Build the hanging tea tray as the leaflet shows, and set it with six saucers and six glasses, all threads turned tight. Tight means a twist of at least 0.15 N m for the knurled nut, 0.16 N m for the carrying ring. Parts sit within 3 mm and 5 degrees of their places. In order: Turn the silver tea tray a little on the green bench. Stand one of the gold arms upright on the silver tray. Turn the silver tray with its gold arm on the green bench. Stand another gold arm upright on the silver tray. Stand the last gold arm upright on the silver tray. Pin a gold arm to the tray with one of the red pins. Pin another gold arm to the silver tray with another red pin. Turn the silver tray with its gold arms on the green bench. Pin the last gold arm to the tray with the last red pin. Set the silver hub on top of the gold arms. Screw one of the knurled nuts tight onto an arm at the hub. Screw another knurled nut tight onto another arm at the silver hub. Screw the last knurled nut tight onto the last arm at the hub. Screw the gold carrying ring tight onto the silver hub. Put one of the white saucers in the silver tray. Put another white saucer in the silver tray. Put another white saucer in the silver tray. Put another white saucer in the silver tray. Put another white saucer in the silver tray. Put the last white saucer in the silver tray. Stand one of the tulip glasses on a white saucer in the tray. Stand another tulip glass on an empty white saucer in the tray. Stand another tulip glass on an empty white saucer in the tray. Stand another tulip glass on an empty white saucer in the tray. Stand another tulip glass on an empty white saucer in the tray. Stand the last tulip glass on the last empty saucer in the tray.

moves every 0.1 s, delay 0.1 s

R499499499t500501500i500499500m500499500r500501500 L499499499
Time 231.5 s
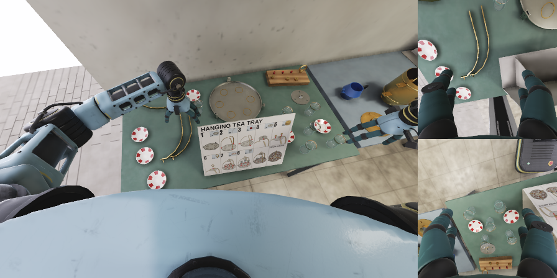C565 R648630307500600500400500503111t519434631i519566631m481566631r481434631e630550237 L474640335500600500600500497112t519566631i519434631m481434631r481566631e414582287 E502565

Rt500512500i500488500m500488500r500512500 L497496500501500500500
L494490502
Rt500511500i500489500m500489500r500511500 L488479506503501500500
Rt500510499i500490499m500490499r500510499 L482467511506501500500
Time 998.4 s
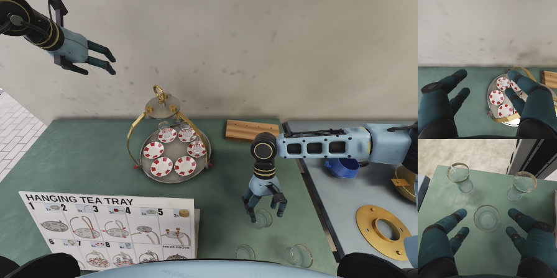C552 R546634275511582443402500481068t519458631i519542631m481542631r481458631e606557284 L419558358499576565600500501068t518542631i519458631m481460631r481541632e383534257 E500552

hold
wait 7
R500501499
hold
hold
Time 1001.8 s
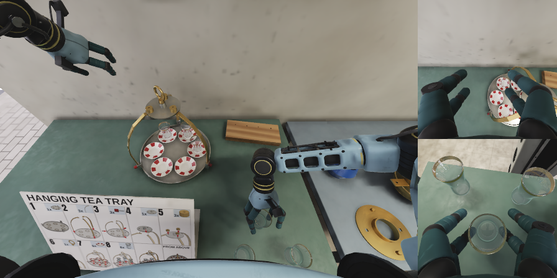C552 R547644269511582444402500481068t519458631i519542631m481528632r481472632e606561283 L419558358499576565600500501068t518542631i519458631m481460631r481541632e383534257 E500552

Rm500489499r500512499
Rm500489498
hold
Rr500511498
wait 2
R501497499
R501493498
R500487498
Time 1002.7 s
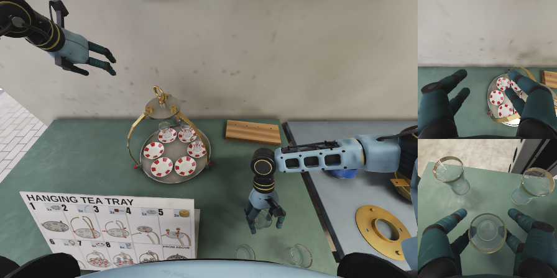C552 R547643269511582444402500481068t519458631i519542631m481527633r481473633e606561283 L419558358499576565600500501068t518542631i519458631m481460631r481541632e383534257 E500552

R500480498
R500474498
R500468499
R501463499
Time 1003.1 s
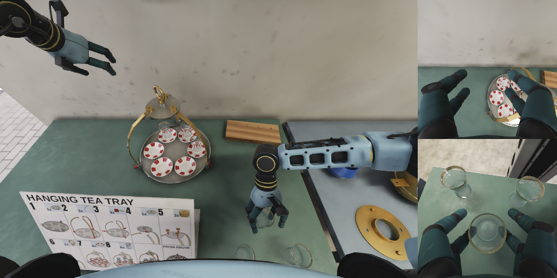C552 R547637269511582444402500481068t519458631i519542631m481527633r481473633e608559282 L419558358499576565600500501068t518542631i519458631m481460631r481541632e383534257 E500552

R501458499
R501451499e507478494 Le501499501
R500443499
R500434499
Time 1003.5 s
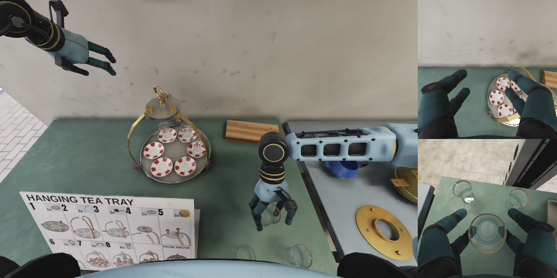C552 R547623269510582444402500481068t519458631i519542631m481527633r481473633e610553280 L419558358499576565600500501068t518542631i519458631m481460631r481541632e383534257 E500552

R500427498
R501424498e503472491
R501422498e502470491
R501422499e499468492
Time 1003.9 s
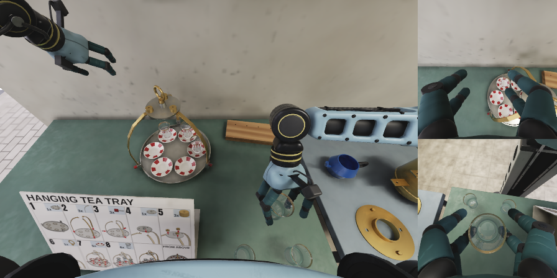C552 R547599269510583445402500481068t519458631i519542631m481527633r481473633e613544276 L419558358499576565600500501068t518542631i519458631m481460631r481541632e383534257 E500552

R500422498
R500428498
R500436498
R501451498
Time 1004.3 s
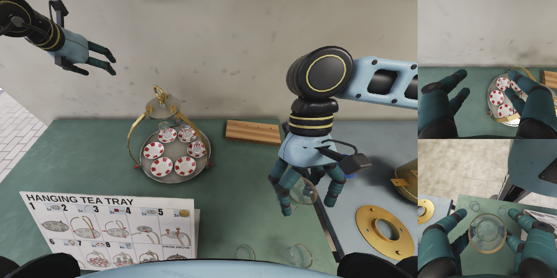C552 R547575269510583445402500481068t519458631i519542631m481527633r481473633e613535273 L419558358499576565600500501068t518542631i519458631m481460631r481541632e383534257 E500552

R501465499
R500479499
hold
R500496499
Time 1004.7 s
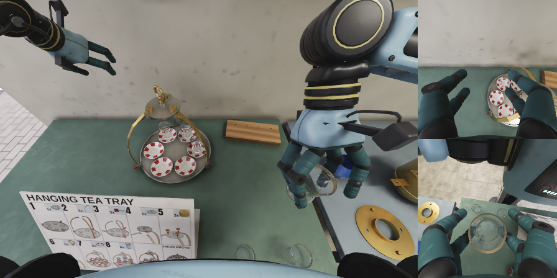C552 R547564269511582444402500481068t519458631i519542631m481527633r481473633e612530273 L419558358499576565600500501068t518542631i519458631m481460631r481541632e383534257 E500552

hold
hold
hold
B500504500
B501510500
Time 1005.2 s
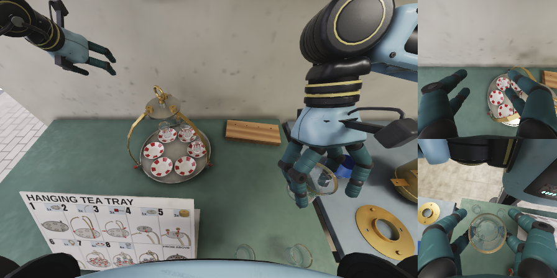C552 R547563269511582444402500481068t519458631i519542631m481527633r481473633e612530273 L419558358499576565600500501068t518542631i519458631m481460631r481541632e383534257 E500552

B502517500
B503524500
B504531500
B505538500
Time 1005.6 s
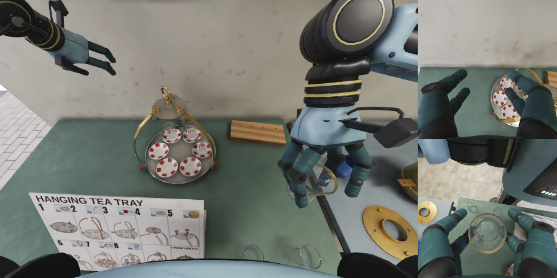C552 R547563269510582444402500481068t519458631i519542631m481527633r481473633e613530273 L419558358499576565600500501068t518542631i519458631m481460631r481541632e384534257 E500552

B505543500
B505549500
B506554501
B507558501
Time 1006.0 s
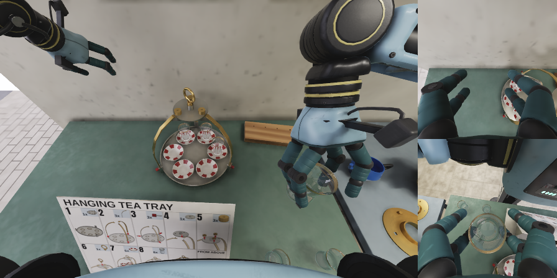C552 R547563269511582443402500481068t519458631i519542631m481527633r481473633e611530273 L419558358499576565600500501068t518542631i519458631m481460631r481541632e383534257 E500552

L498500499 B507561501
B507565500
B508567500
B508569500
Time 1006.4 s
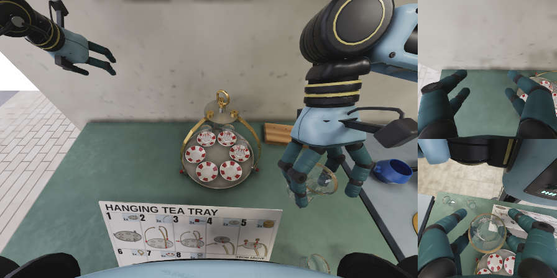C552 R547563269511582443402500481068t519458631i519542631m481527633r481473633e611530273 L419558358499576565600500501068t518542631i519458631m481460631r481541632e383534257 E500552

B508569501
B508569500
B508568500
B507567500
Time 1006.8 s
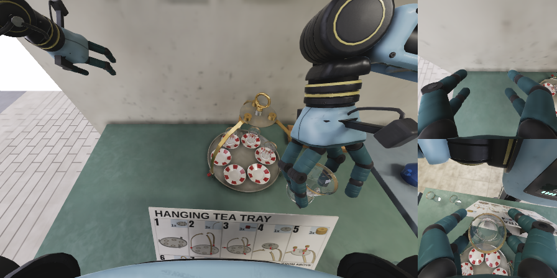C552 R547563269511582444402500481068t519458631i519542631m481527633r481473633e616530273 L420558358499576565600500501068t518542631i519458631m481460631r481541632e387534257 E500552

B507565501
B507562501
B507558500
B506553500
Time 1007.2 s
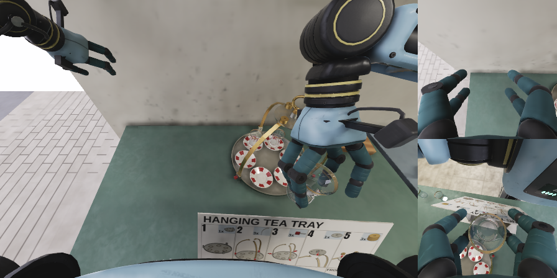C552 R547563269511582444402500481068t519458631i519542631m481527633r481473633e615530273 L420558357499576565600500501068t518542631i519458631m481460631r481541632e387534257 E500552

B506548500
B505542501
B504537500
B503530500
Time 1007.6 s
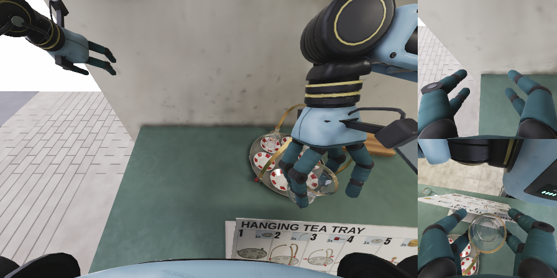C552 R547563269511582443402500481068t519458631i519542631m481527633r481473633e615530272 L420558357499576565600500501068t518542631i519458631m481460631r481541632e386534257 E500552

B503523500
B502516501
B501509500
hold
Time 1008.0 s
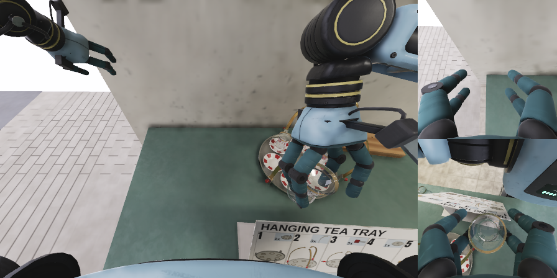C552 R547563269511582443402500481068t519458631i519542631m481527633r481473633e613530273 L420558357499576565600500501068t518542631i519458631m481460631r481541632e385534257 E500552

hold
hold
hold
hold
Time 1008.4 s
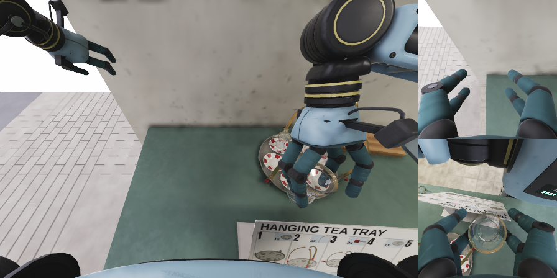C552 R547563269511582444402500481068t519458631i519542631m481527633r481473633e611530273 L419558357499576565600500501068t518542631i519458631m481460631r481541632e383534257 E500552

hold
hold
hold
R501504504
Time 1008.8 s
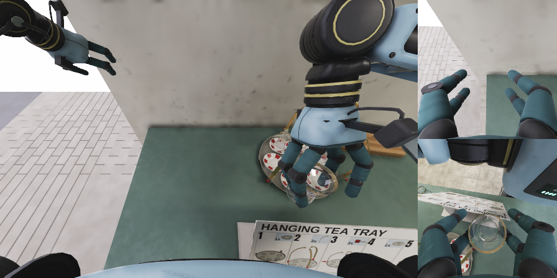C552 R547563269511582443402500481068t519458631i519542631m481527633r481473633e612530273 L419558358499576565600500501068t518542631i519458631m481460631r481541632e383534257 E500552

R501509512500499501500
R500518524501498502500
R501527536502496503500
R501536548503493504500
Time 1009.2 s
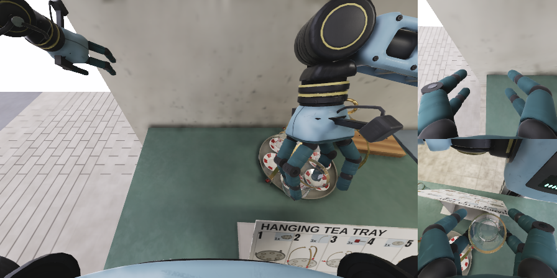C552 R547567274510582444402499480068t519458631i519542631m481527633r481473633e611531274 L419558358499576565600500501068t518542631i519458631m481460631r481541632e383534257 E500552

R501542556503490506500e485516521
R501546561504487507500e482514522
R501548563506484507500e478508522
R502549563507480507500e475508523
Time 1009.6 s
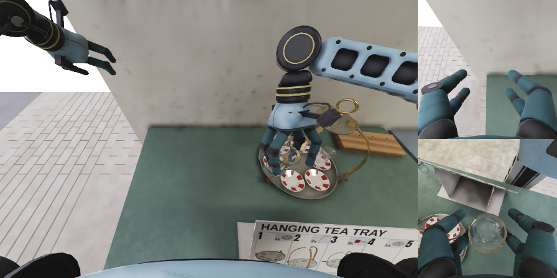C552 R547580292511583446405492470068t519458631i519542631m481527633r481473633e607536280 L419558357499576565600500501068t518542631i519458631m481460631r481541632e383534257 E500552

R503550563509476506500e473510523
R505550561509470505500
R506551559510466503500
R508550554509461500500
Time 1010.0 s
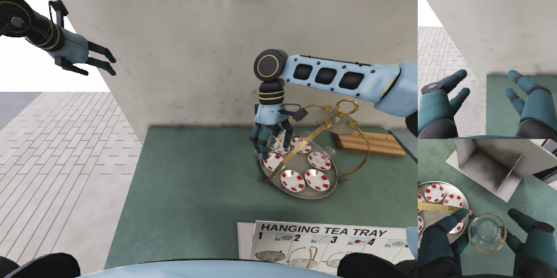C552 R548597313518588456417489445068t519458631i519542631m481527633r481473633e599540288 L419558357499576565600500501068t518542631i519458631m481460631r481541632e383534257 E500552

R510549549508457497500
R512546542507454494500e473512514
R514543535505453491500e475510512
R516538528503455489500e481507508
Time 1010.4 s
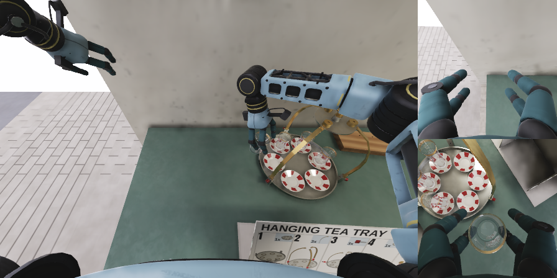C552 R551613329537589474451495413068t519458631i519542631m481527633r481473633e589546294 L420558357499576565600500501068t518542631i519458631m481460631r481541632e383534257 E500552

R518534521502458488500
R522529512501466490500
R526525505500474492500
R530520499500484495500
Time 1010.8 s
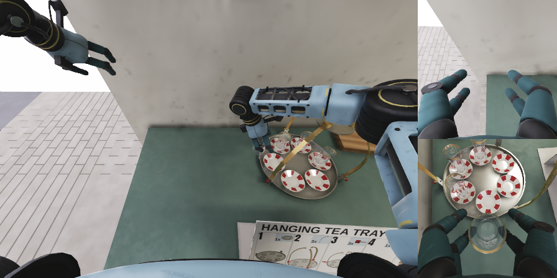C552 R558624336554584495492500400068t519458631i519542631m481527633r481473633e585548296 L420558357499576565600500501068t518542631i519458631m481460631r481541632e383534257 E500552

R533517494500491497500
R535515492
R536514491
R533512491
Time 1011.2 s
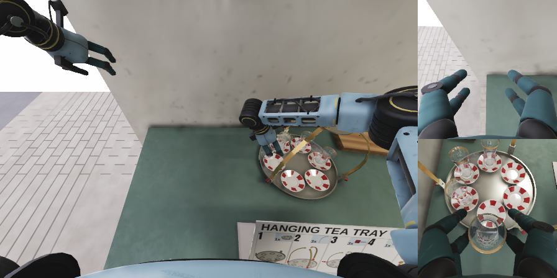C552 R568629335557582501503500400068t519458631i519542631m481527633r481473633e590550293 L419558357499576565600500501068t518542631i519458631m481460631r481541632e383534257 E500552

R529510492
R522508493
R516506495
R509503497
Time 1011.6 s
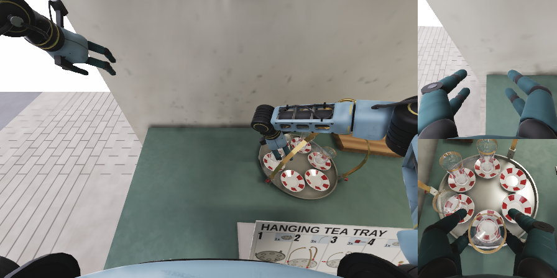C552 R577633333557582501503499400068t519458631i519542631m481527633r481473633e597551290 L419558357499576565600500501068t518542631i519458631m481460631r481541632e383534257 E500552

hold
hold
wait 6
R501502499
R501506499
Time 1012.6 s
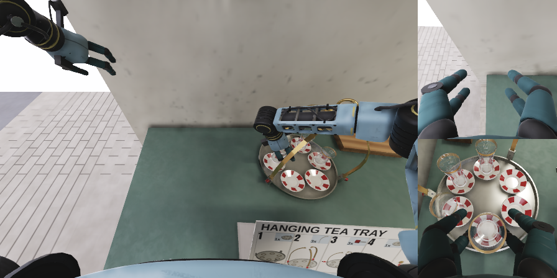C552 R579634333557582501503499400068t519458631i519542631m481527633r481473633e599551289 L419558357499576565600500501068t518542631i519458631m481460631r481541632e383534257 E500552

R501511499
R501514499
R501513499501500500500
R501511499
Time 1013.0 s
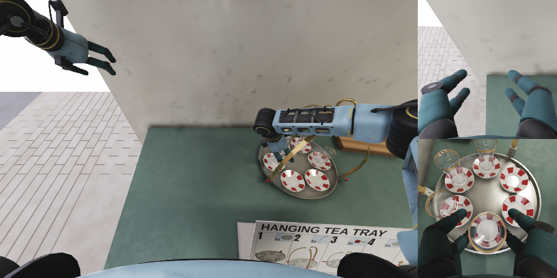C552 R579637333557582501503499400068t519458631i519542631m481527633r481473633e598553290 L419558357499576565600500501068t518542631i519458631m481460631r481541632e383534257 E500552

hold
R500503499
hold
hold
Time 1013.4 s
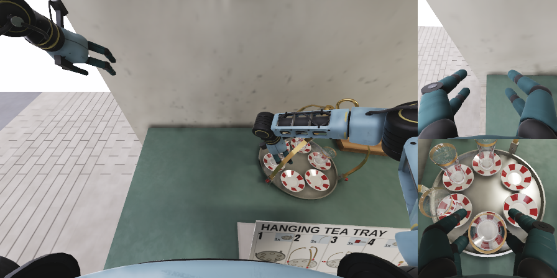C552 R579639333557582502503500400068t519458631i519542631m481527633r481473633e597554290 L419558357499576565600500501068t518542631i519458631m481460631r481541632e383534257 E500552

hold
R501500499
R501502499
R501503499
R500503500
R500502500
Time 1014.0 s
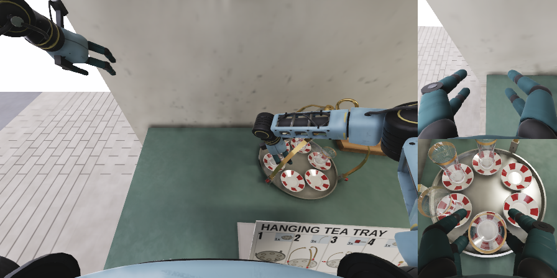C552 R579640333557582502503500400068t519458631i519542631m481527633r481473633e597554290 L419558357499576565600500501068t518542631i519458631m481460631r481541632e383534257 E500552

hold
R500500499500500501500
hold
hold
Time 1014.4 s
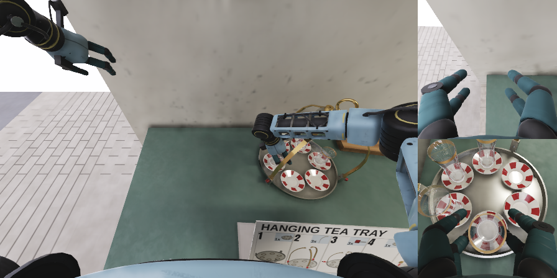C552 R579641333557582502503500400068t519458631i519542631m481527633r481473633e597555290 L419558357499576565600500501068t518542631i519458631m481460631r481541632e383534257 E500552

hold
Rm500514500r500486500
Rm500516500r500484500
Rm500516500r500484500
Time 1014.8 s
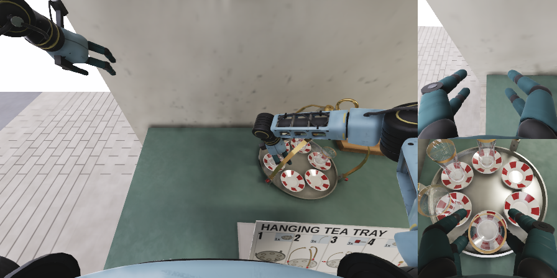C552 R579641333557582502503500400068t519458631i519542631m481531633r481469633e597555290 L419558357499576565600500501068t518542631i519458631m481460631r481541632e383534257 E500552

R501500499m500511499r500489499
Rm500502499r500498499
Rm500498498r500502498
hold
hold
